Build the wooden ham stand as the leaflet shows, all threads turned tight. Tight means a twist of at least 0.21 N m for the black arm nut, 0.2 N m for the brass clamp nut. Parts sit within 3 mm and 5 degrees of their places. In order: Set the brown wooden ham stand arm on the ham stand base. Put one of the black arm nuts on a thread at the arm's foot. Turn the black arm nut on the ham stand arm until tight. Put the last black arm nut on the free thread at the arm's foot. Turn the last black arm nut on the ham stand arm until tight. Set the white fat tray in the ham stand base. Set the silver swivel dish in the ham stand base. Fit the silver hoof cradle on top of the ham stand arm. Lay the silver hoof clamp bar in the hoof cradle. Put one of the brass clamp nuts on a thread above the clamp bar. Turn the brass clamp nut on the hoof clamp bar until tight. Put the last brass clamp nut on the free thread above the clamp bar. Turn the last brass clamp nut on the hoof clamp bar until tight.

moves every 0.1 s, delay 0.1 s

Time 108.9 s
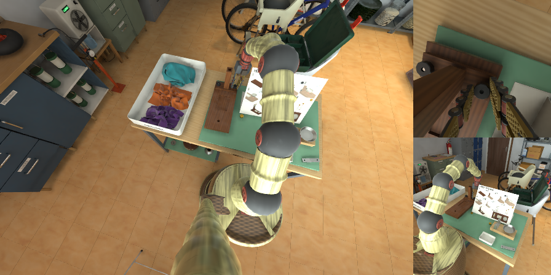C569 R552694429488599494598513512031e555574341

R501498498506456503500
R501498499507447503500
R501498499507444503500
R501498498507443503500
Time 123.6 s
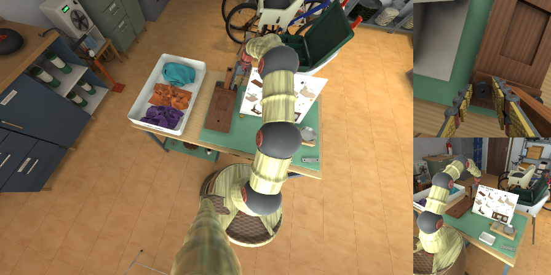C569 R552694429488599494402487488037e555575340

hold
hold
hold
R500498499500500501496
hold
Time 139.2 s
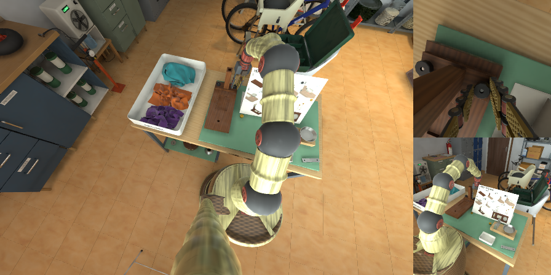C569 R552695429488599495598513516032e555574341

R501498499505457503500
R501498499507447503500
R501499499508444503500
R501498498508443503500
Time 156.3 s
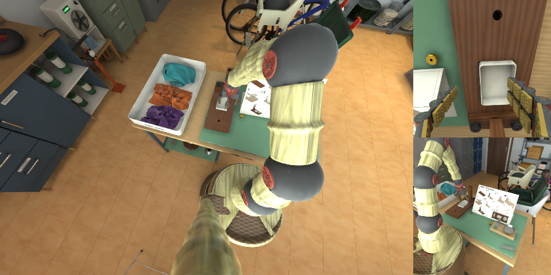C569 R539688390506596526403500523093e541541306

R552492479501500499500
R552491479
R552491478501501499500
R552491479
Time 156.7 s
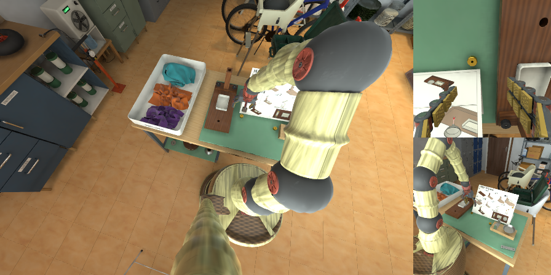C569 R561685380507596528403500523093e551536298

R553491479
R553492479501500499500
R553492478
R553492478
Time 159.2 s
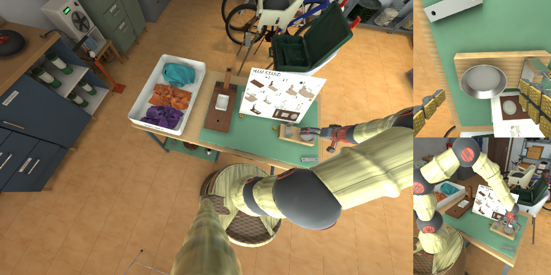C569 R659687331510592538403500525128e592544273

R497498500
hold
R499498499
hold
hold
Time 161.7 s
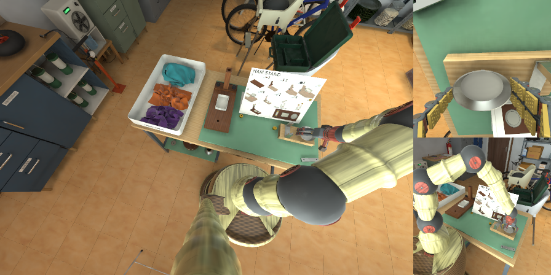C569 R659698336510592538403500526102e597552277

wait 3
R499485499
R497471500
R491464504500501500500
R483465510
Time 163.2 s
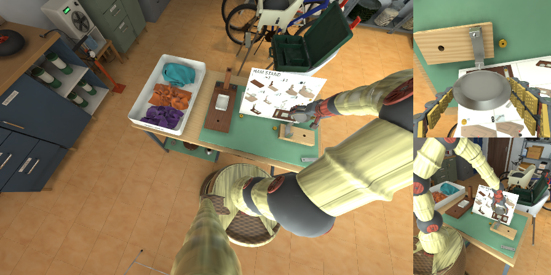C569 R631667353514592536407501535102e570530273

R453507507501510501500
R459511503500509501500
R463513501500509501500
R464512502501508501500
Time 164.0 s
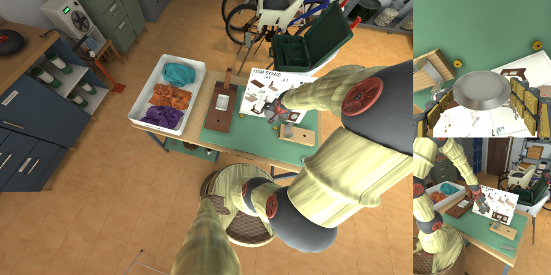C569 R595675358524592531420501560102e557531274

R446508509501507501500
R446506509501505501500
R447506507501503501500
R447508504500502502500
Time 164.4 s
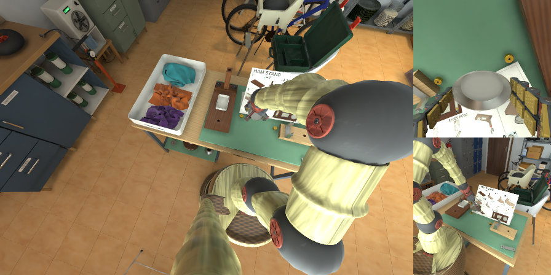C569 R573679363528592529427501568102e550538273

R447509501500502502500
R447511499
R447512498
R447512498e482512511
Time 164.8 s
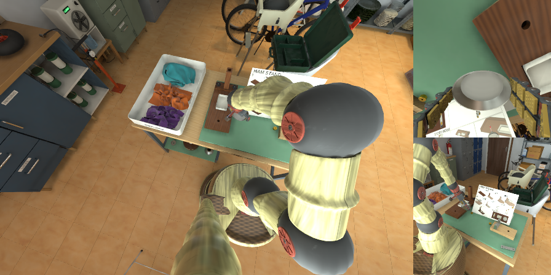C569 R550684364529591528429501570102e543542276

R447512497
R452511497
R461507498
R474505498
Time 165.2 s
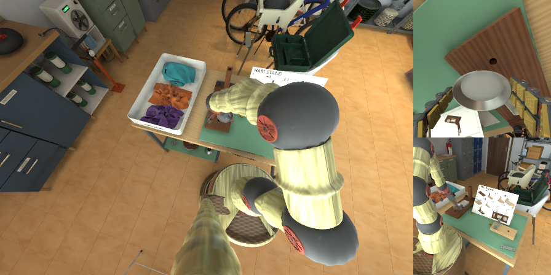C569 R527688364529591529428501570102e535546281

hold
R499499499
hold
R501498499
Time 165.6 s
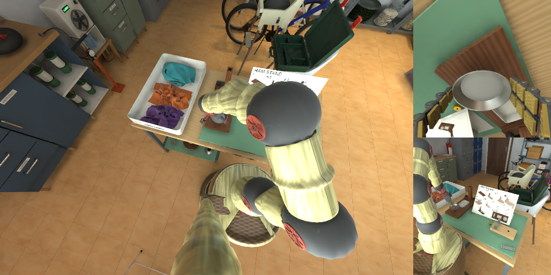C569 R520690364528592528428500570102e532547282

hold
hold
R502498499
hold
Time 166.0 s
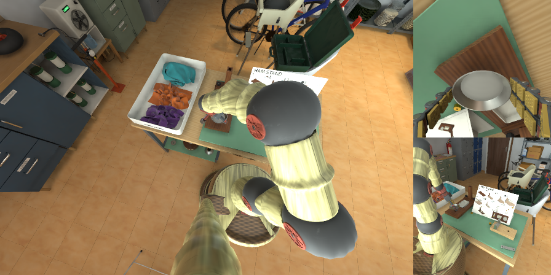C569 R520690364528592528428500570102e532547282

R502498499
hold
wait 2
R500500499
R500502500
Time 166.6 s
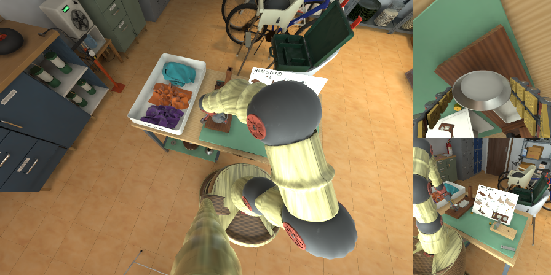C569 R521690364528592528428500570102e532547283

R500504500
R501504499501500500500
R501504499
R501503499
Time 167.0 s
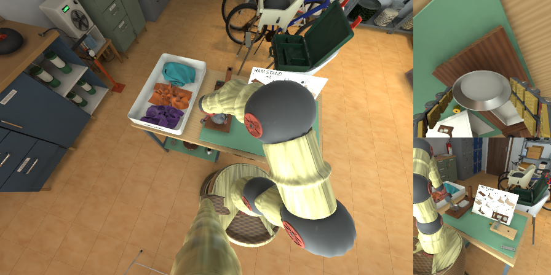C569 R521692364528592528429500570102e531548284

R500503499
R500504499
R500504499
R500503499
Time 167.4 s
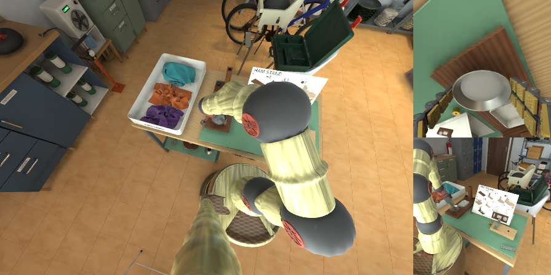C569 R521695364528592529429500570102e531550285

R500503499
R501504499
R501504499
R501498499
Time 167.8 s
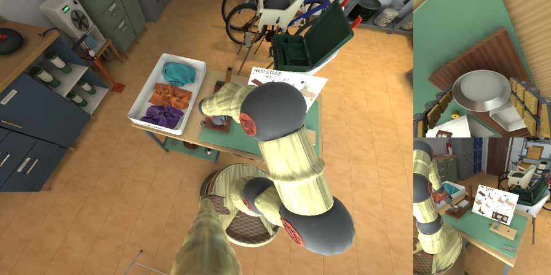C569 R520697364528591529428500570102e530551286

R500498499
hold
hold
hold
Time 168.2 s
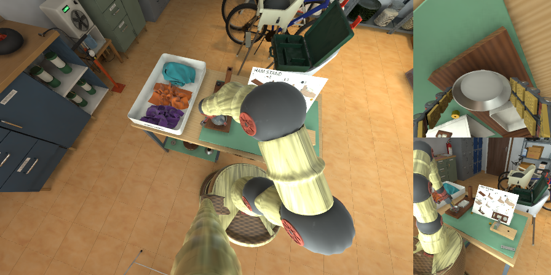C569 R520697364528592529428500570102e530551286

hold
R500498499500500500516
hold
hold
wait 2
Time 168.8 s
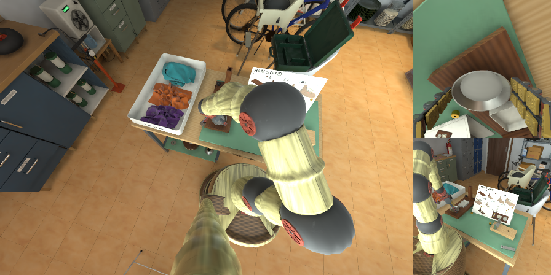C569 R520697364528591529428500570108e530551286

hold
hold
R501499499
hold
hold
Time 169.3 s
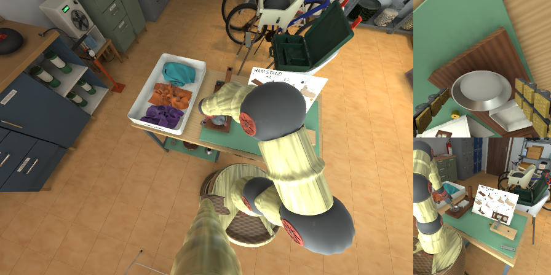C569 R520697364528592529428500570118e530551286

R500496498
R497484494
R496472490500500500497
R511470488
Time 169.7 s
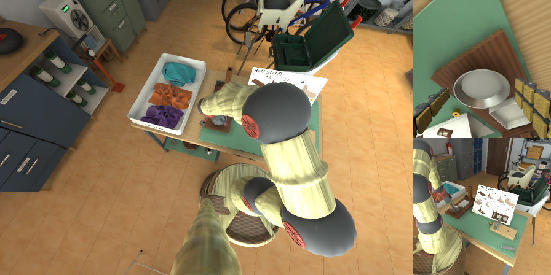C569 R519693362528591529428500570118e531550284

R531476488
R546484491
R553489493500502500500
R555493493500506499500
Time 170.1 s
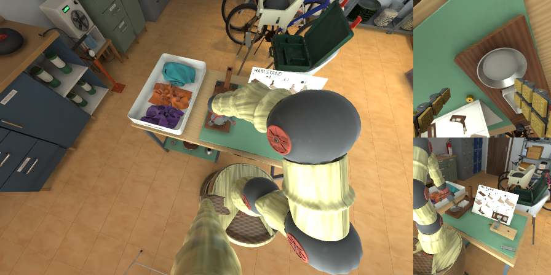C569 R533684359527592529428499570115e538543275

R555493492500511499500
R554493491500518499500
R554493491499524499500
R552494492499528499500
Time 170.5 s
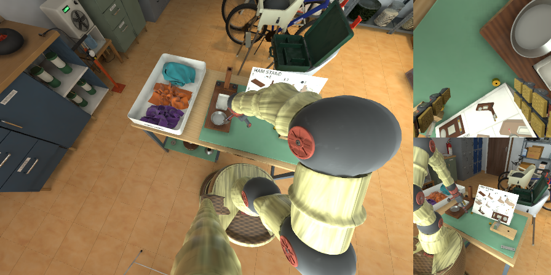C569 R556682355532592523444499583115e545540270

R550494493499531499500
R549494493500533499500
R549494492500533499500
R550494491500531498500
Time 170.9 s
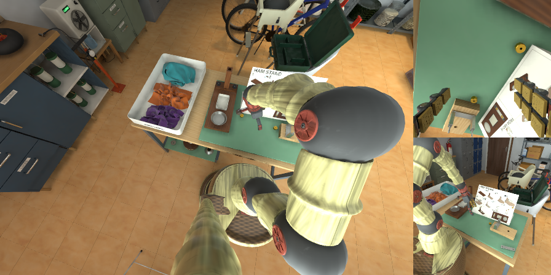C569 R578680352538592505487500599115e549541274

R552493490499528497500
R554493491500520497500
R556492492500511497500
R556492493500506498500
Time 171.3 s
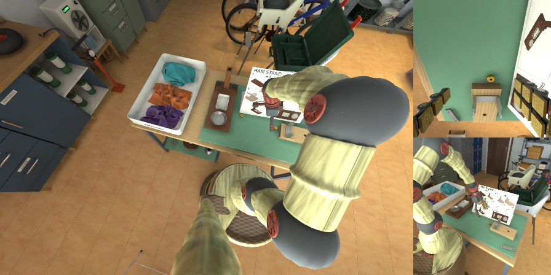C569 R600677348539592491522500597115e555542280

R554493494500503498500
R545494496
R534495497
R518496499
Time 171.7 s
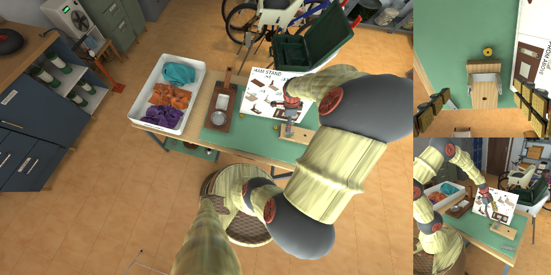C569 R621675346539591489526500597115e562543281

hold
hold
hold
R500499499
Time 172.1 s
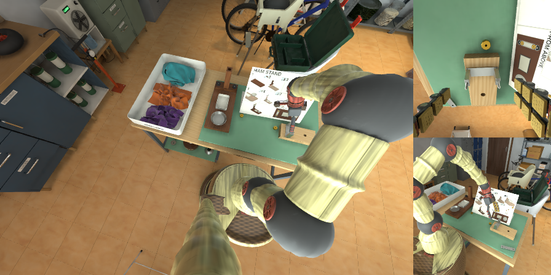C569 R624675346540591489526500597115e563543282

hold
hold
R500499499
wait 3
R505508498500500500487
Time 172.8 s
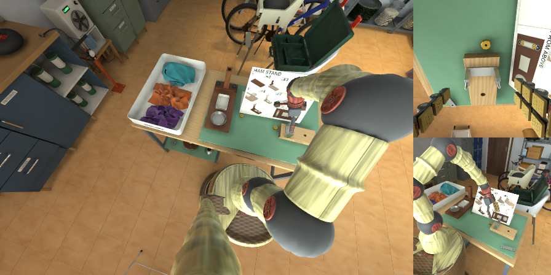C569 R624675346540591489526500597115e563543282

R510518496
R512522496
R511521497
R510520497
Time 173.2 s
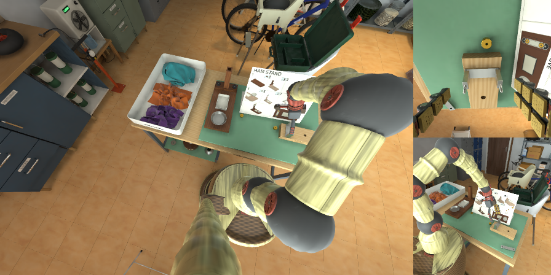C569 R627682345540591489526501597115e566546285

R509520496
R508519496
R508517497
R506513497
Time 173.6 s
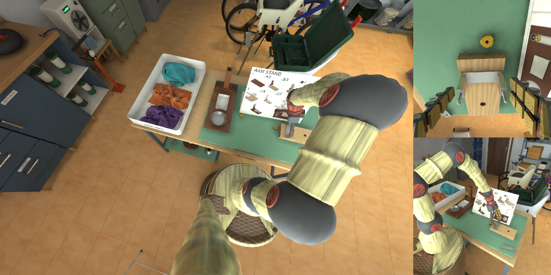C569 R631691344540591489526501597102e570551289

R504509498
R502504498
R500500499
hold
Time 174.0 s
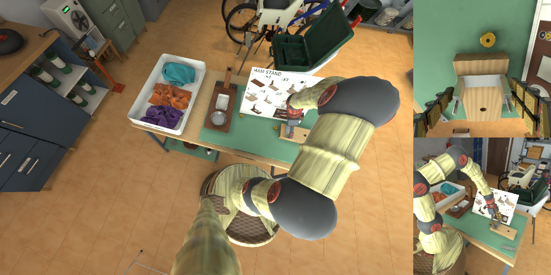C569 R634696343540591489526500597102e572554291

R499498499501500500460
R499498499500500500460
R499498499500500500460
hold
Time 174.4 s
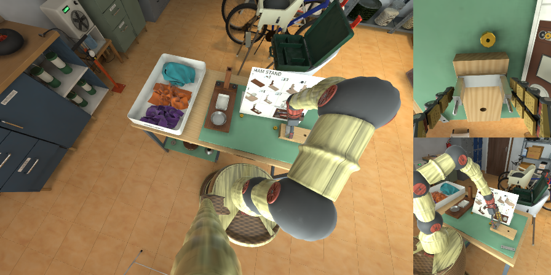C569 R634696343540591489526500597102e572554291

R500499499
R500499499500500500460
R500499499500500500460
R499498499500500500490
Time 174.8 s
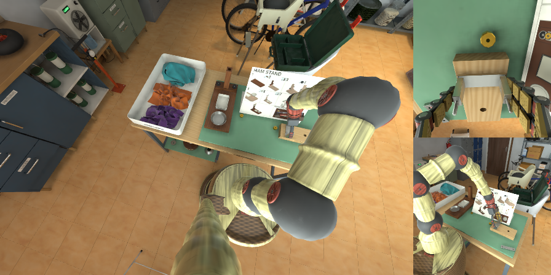C569 R634696344540591489526500597092e572554291

R499498499500500500490
R499498499500500500490
hold
hold
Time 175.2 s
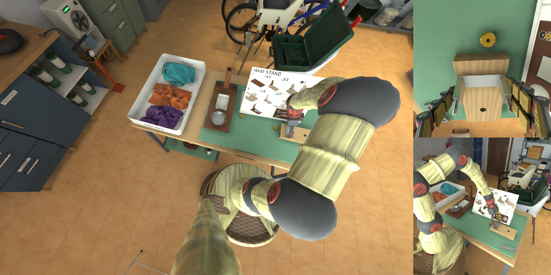C569 R634696343540591489526500597091e572554291

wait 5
R499497500
hold
hold
R499498499
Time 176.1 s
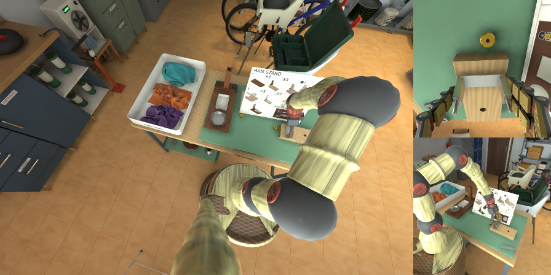C569 R633696344540591489526500597091e572554291

R499496499
R499484499
R498472500
R493466504
R486469509
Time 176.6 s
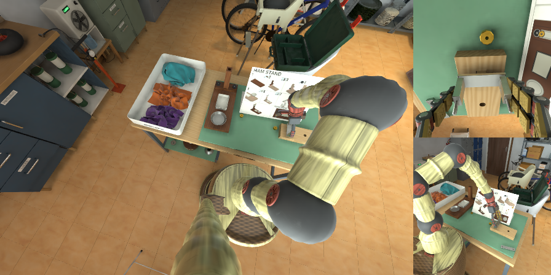C569 R633690344540591490526500597091e570550288

R474472519
R464475526500499500500
R460475530500496501500
R458475529500492502500
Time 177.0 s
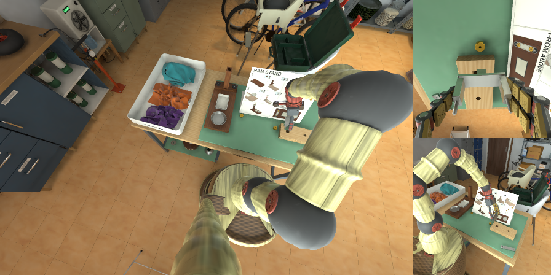C569 R623678351541591490525500597091e564546287

R459474527500487503500
R459473524499482504500
R458472524499477505500
R458472524500474505500
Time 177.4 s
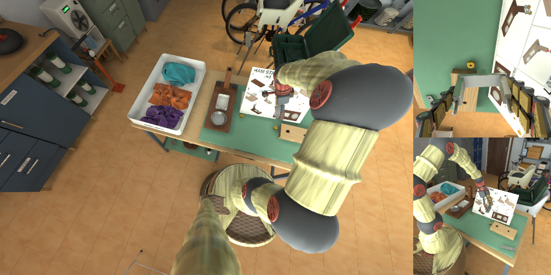C569 R606668363539592496507501600091e558541285

R459473526500473505500
R459475528500473504500
R459478531500473503500
R460481533501474502500
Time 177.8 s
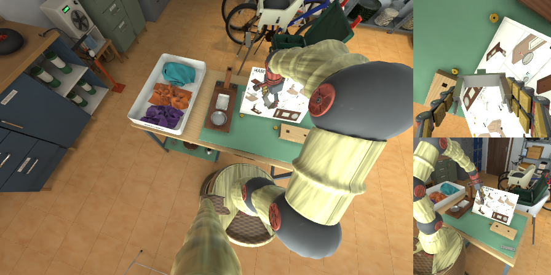C569 R588657375532594510468502595091e553537280

R461483535502476501500
R461485536502478500500
R461485538503478499500
R462487538503478499500
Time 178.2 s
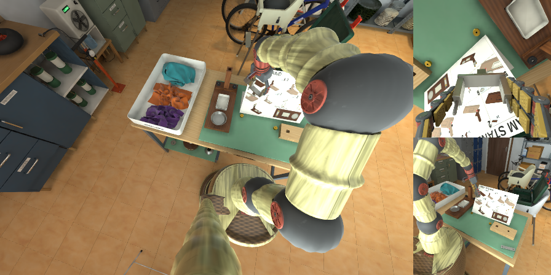C569 R571650390526594521436500577091e550536283

R462487538503479499500
R463487538503479499500
R463487539503479499500
R464488539503480499500
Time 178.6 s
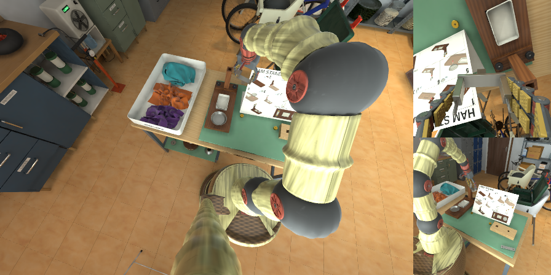C569 R554645407520593531415500553091e546537290

R467490541503481499500
R471493542503483499500
R481498538503489500500
R491502530502495500500
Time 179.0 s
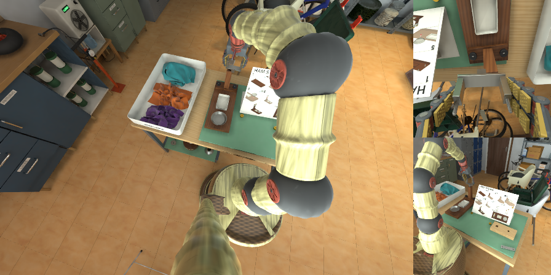C569 R540642425512592538404501528091e543541301

R498501516
R500498504
hold
hold
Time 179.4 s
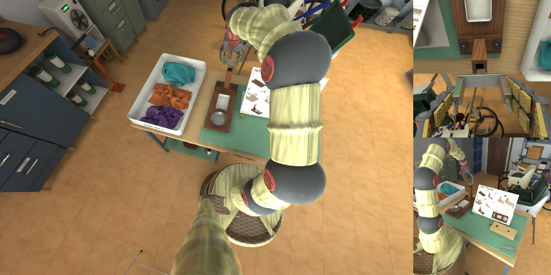C569 R537643433511591540403501524091e542544306

hold
hold
R502499500
R503499499
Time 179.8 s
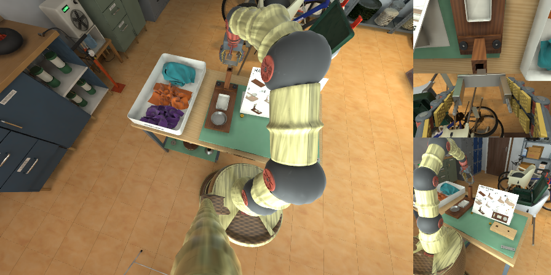C569 R537643433511591540403501524091e542544307

hold
hold
R501498499
hold
